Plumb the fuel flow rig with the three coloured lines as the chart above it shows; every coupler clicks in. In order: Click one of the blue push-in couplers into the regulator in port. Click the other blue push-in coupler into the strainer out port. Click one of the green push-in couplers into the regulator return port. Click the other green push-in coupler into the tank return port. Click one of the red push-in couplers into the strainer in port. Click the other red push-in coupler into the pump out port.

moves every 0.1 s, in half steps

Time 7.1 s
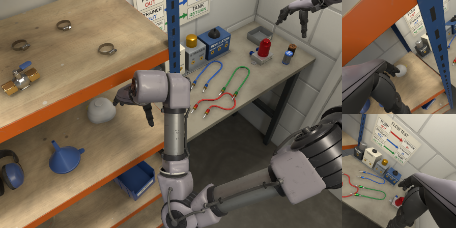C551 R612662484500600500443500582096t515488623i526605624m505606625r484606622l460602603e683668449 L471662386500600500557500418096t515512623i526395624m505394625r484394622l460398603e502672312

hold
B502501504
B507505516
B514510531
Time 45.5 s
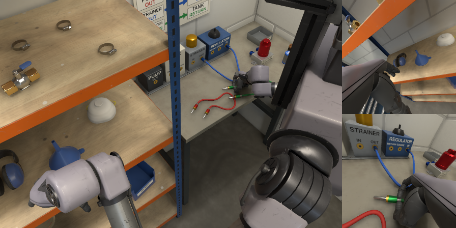C551 R570749489466594497515508599000t516536607i522556608m505543573r489540565l473538558e652683427 L431662319500600500588500453096t515512623i526395624m505394625r484394622l460398603e492672267

R500490500t502514493i499487492m500500497r500500497
R500476500t501509496i499491495m500500497r500500497l500500498
R500456506497510500500t501506498i499494497m500500497l500500498
R498442511493522499500m500500497r500500497l500500498
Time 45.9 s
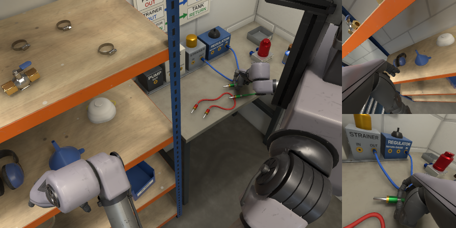C551 R570744490466594498518509598000t515537607i522556608m505544569r489540561l473538555e654679431 L431662319500600500588500453096t515512623i526395624m505394625r484394622l460398603e492672267

R492436527489534498500t501508497i499492496m500500497l500501498
R488438543486546498500t502510496i499490495m500500497r500501497l500501498
R486452557484554499500t502512495i499489494m500500497r500501497l500501498
R485470567486554501500t502514493i499487492m500500497l500501498
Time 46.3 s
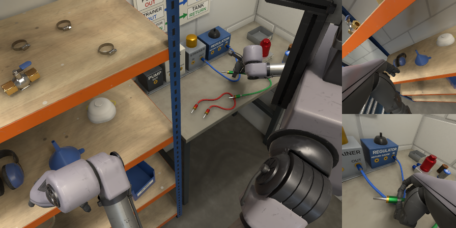C551 R568732497466594499544517588000t515537608i522556609m505544566r488541558l473539553e648675445 L431662319500600500588500453096t515512623i526395624m505394625r484394622l460398603e492672267

R484486572486554501500t503515492i499485491m500501498r500501498
R483494573485556502500t503517491i499484490l500501499
R484500566485554505500m500501499r500502499
R485506559486552506500
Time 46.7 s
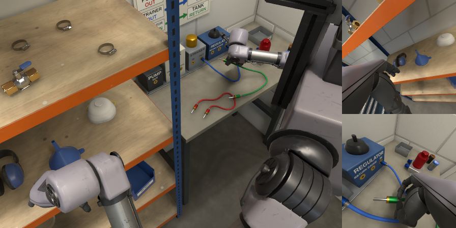C551 R564730514463593503577528556000t515538607i522556609m505545563r488542556l472540551e632680453 L431662319500600500588500453096t515512623i526395624m505394625r484394622l460398603e492672267

R488516546489550506500i499484490
R490528529492546506500
R496530513495532506500
R500522503497518503500
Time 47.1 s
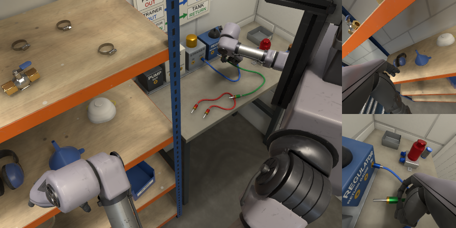C551 R562735521461591509589536527000t514538607i522556609m505545563r488543555l472540551e619684454 L431662319500600500588500453096t515512623i526395624m505394625r484394622l460398603e492672267

R501512501t503512494i499488493
Rt502507497i499492496m500500499l500501499
hold
hold
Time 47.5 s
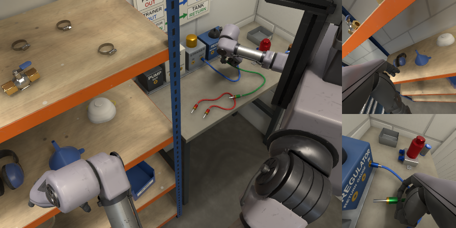C551 R562736521461591510590536524000t514537608i522556609m505545562r488543555l472541550e618685454 L431662319500600500588500453096t515512623i526395624m505394625r484394622l460398603e492672267

hold
R496502504500506500500
R492504509499510499500
R485504516497514497500
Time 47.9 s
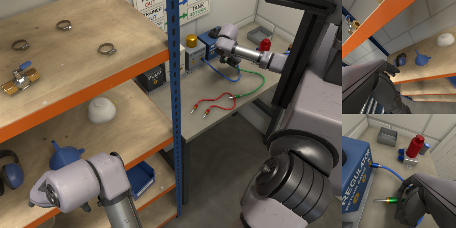C551 R561737523462592511591536519000t514537608i522556609m505545562r488543555l472541550e615685454 L431662319500600500588500453096t515512623i526395624m505394625r484394622l460398603e492672267

R480506522498516496500
R479506524500512497500
R481504521499506499500t503509496m500500501
R488500519t502508497
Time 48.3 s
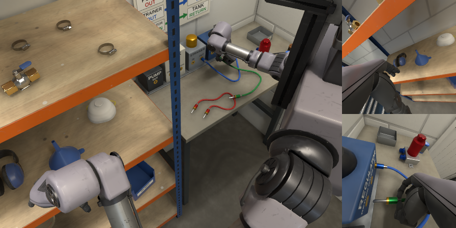C551 R557738527464593512593534512000t514537608i522556609m505545562r488543555l472541550e604686455 L431662319500600500588500453096t515512623i526395624m505394625r484394622l460398603e492672267

R488500516500502500500
R491500513
R491500513
R489500515
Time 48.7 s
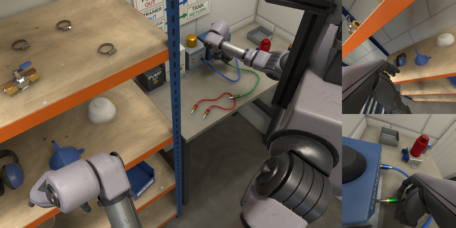C551 R555738531464593513593535511000t514537608i522556609m505545563r488543555l472541550e599685456 L431662319500600500588500453096t515512623i526395624m505394625r484394622l460398603e492672267

R488500516
R485498519
R481492524t503509496i499491495
R476488527t505510495i499489494
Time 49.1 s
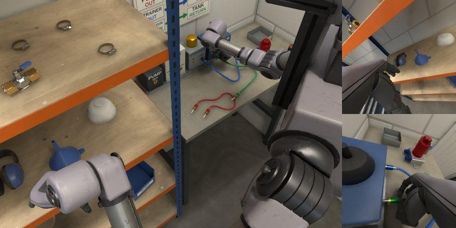C551 R553738534465593512593534511000t512539607i522556609m505545563r488543555l472541550e593684457 L431662319500600500588500453096t515512623i526395624m505394625r484394622l460398603e492672267

R476488527t505511494i499487492
R479488524t506512494i499485491
R476486527t507513493i499484490
R475484528t507514492i499482489
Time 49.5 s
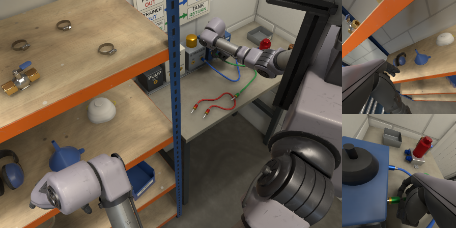C551 R552738535466593512594533510000t511541606i522557609m505545563r488543555l472541550e589682458 L432662318500600500588500453096t515512623i526395624m505394625r484394622l460398603e492672267

R473482530
R472482531
Rt507513493
R480488525
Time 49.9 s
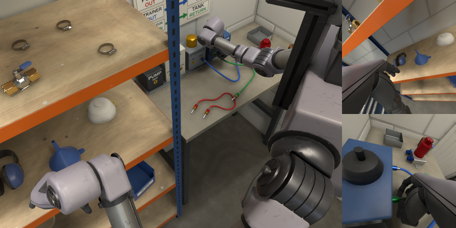C551 R550738536465593512594534510000t511541606i522558610m505545563r488543555l472541550e587681459 L431662318500600500588500453096t515512623i526395624m505394625r484394622l460398603e492672266

R498498509
R501500501
R501502499
R501502499
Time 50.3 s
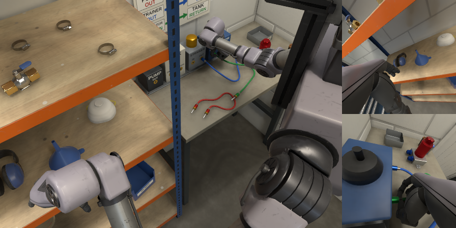C551 R551738536464592513593534511000t512540606i522556610m505545563r488543555l472541550e589682458 L431662319500600500588500453096t515512623i526395624m505394625r484394622l460398603e492672267

R501502499500498500500
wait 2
Rt506512493i499485490m500500501r500499501l500499501
R503502497t504501499i500497496m500499505r500498504l500499504
Rt503486502i501511500m500499509r500497507l501497507
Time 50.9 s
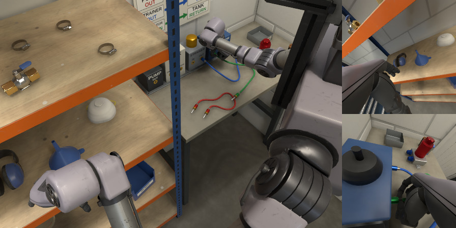C551 R551738536464593513593534511000t513538607i522556609m505544566r488542558l472540553e590683458 L431662319500600500588500453096t515512623i526395624m505394625r484394622l460398603e492672267

R503500494t503483502i502516500m500501507r500499505l500499506
R501490499t503481503i502517501m500500506r500499506l500499505
R500478500500498500500t501490501i501508501r500500505l500499503
R500462497501492499500t500497499i500502500
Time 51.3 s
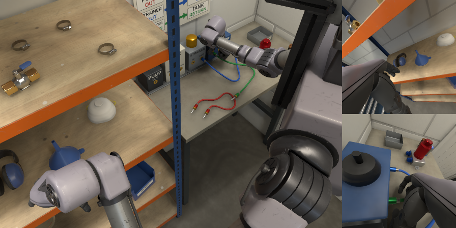C551 R552735535464593512593534513024t516519609i523573610m505544573r489540566l473538559e592683458 L431662319500600500588500453096t515512623i526395624m505394625r484394622l460398603e492672267

R505456491503482497500m500500501
R513464479504468496500
R518478465507456495500t500501500
R525492445507450495500
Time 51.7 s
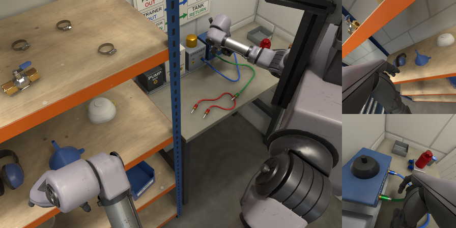C551 R555728529465593507587530538023t516520608i523573609m505544574r489540566l473537559e603684457 L431662319500600500588500453096t515512623i526395624m505394625r484394622l460398603e492672267

R530498430507448495500
R534500420508448497500
R536502414508448500500
R538502413508448500500
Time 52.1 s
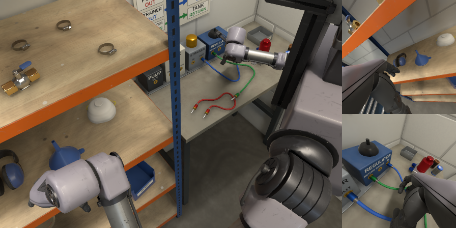C551 R562728511466594500566524571023t516521608i523573609m505544574r489540566l473537559e630682452 L431662319500600500588500453096t515512623i526395624m505394625r484394622l460398603e492672266

R536500414508448500500
R536500414508448500500
R537502417507450501500
R531514420507450504500
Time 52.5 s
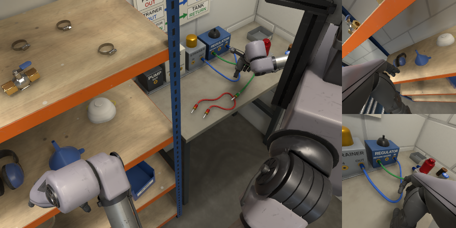C551 R570728492468595494534517592023t516521608i523572609m505544574r489540566l473537559e654663453 L431662319500600500588500453096t515512623i526395624m505394625r484394622l460398603e492672266

R527528425506448505500
R522546437506448505500
R519554455507452504500
R511548472504466504500
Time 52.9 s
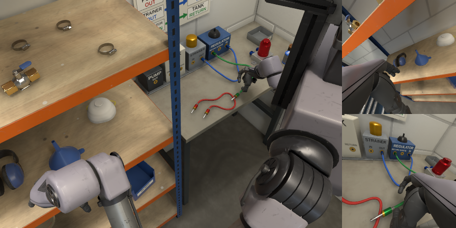C551 R575738479469594487498513599023t516521608i523572609m505544574r489540566l473537559e664658444 L431662319500600500588500453096t515512623i526395624m505394625r484394622l460398603e492672267

R506532487503478503500
R501514499501490501500
hold
hold
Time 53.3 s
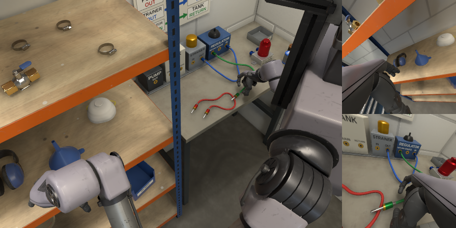C551 R575740479469594486491512599023t516521608i523572609m505544574r489540566l473537559e666661439 L431662319500600500588500453096t515512623i526395624m505394625r484394622l460398603e492672267

R501500501
hold
hold
R497514503501502501500t500501500i500498500
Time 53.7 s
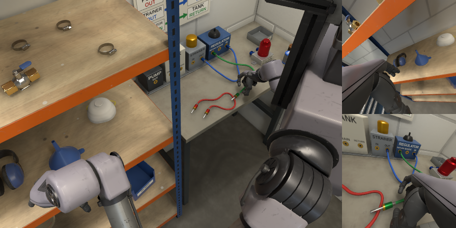C551 R575741479469594486491512599023t516521608i523572609m505544574r489540566l473537559e666661440 L431662319500600500588500453096t515512623i526395624m505394625r484394622l460398603e492672267

R493526505503502503500t500505500i500495500
R492530500503504503500
R493530502i500495500
R496526502i500495500
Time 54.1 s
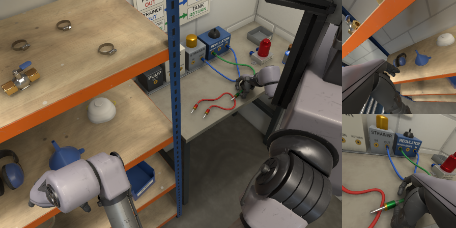C551 R574747479467594488493510599015t516525608i523567609m505544574r489540566l473537559e663672430 L431662319500600500588500453096t515512623i526395624m505394625r484394622l460398603e492672267

R497518500t500501500i500495500
R500510500t500502500i500495500
R501506499t500503500i500495500
R501506499t500503500i500496500
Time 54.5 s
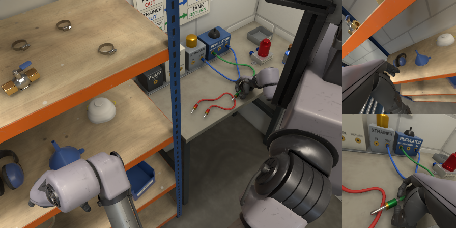C551 R573749480467594489493510599010t516528608i522560609m505544574r489540566l473537559e661674427 L431662319500600500588500453096t515512623i526395624m505394625r484394622l460398603e492672267

Rt500504500i500496501
Rt500499500i500496501
Ri500496501
Ri500496500
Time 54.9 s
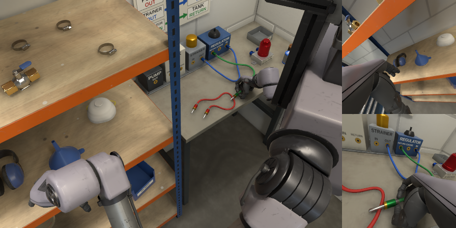C551 R573749480467594489493510599008t516527608i522556609m505544574r489540566l473537559e661674427 L431662319500600500588500453096t515512623i526395624m505394625r484394622l460398603e492672267

R503502497i500496500
R503492497i500496500
R501478499499502499500i500496500
R494456500499510499500i500495500
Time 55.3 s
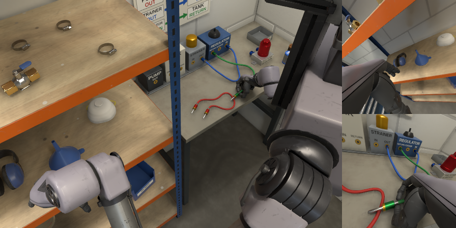C551 R574746479467594489495510599006t516527608i521552610m505544574r489540566l473537559e662672429 L431662319500600500588500453096t515512623i526395624m505394625r484394622l460398603e492672267

R486442504497522497500
R466436507493536496500i500495499
R445438513490548496500t500505499i500497498r500500499
R423452517489554498500t501513496i499491493m500500497r500500497l500501498
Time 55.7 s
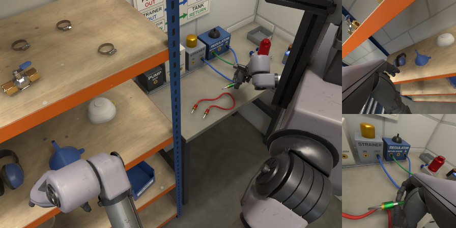C551 R565732482466594494525516596004t516528609i521549609m505544574r489541566l473537559e655678432 L431662319500600500588500453096t515512623i526395624m505394625r484394622l460398603e492672267

R409470518489554498500t502520492i499486488l500500497
R399486520487552499500t502521491i499483487m500500497r500500497
R393496520486552501500m500500497r500500497l500500498
R393500520487554502500m500500497l500500498
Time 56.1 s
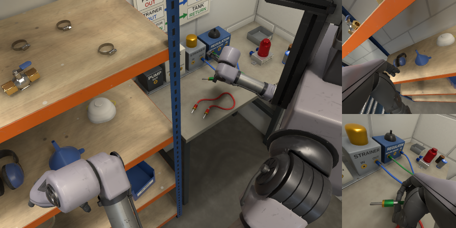C551 R543730487464593498560525576001t516530609i521549609m505544570r489541562l473538556e616700423 L431662319500600500588500453096t515512623i526395624m505394625r484394622l460398603e492672267

R395500521490554502500t502520490i499483486m500500497r500500497l500500498
R402502519489554503500m500500497l500500498
R419504516490554505500m500500497r500501497l500501498
R444516511490550505500m500500497r500501497l500501498
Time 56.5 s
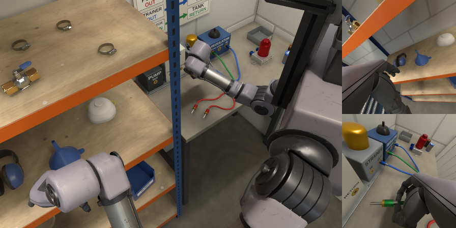C551 R523731491462592506584532544001t516531609i521549609m505544566r488541559l473538553e582699425 L431662319500600500588500453096t515512623i526395624m505394625r484394622l460398603e492672267

R462528506492544506500m500500497l500501498
R482528502496530504500r500501498l500501498
R494522500497516503500m500501498
R501512499499508501500r500501499l500501499
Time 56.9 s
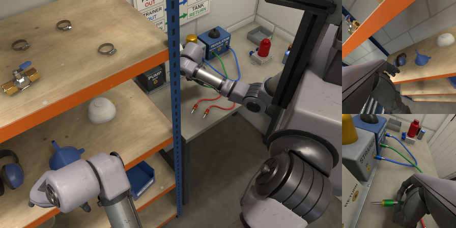C551 R520736492461592510590536525001t516531609i521549609m505545563r488542556l472539551e575697427 L431662319500600500588500453096t515512623i526395624m505394625r484394622l460398603e492672267

hold
R500500500
hold
hold
R499502504503502503500
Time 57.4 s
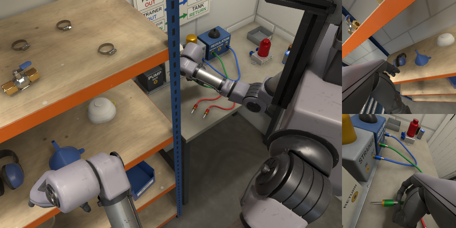C551 R520736492461591511590536524001t516531609i521549609m505545563r488543556l472540551e575697427 L431662319500600500588500453096t515512623i526395624m505394625r484394622l460398603e492672267

R498502509506506505500
R495504514510510509500
R491506519513510509500
R490504520510508507500
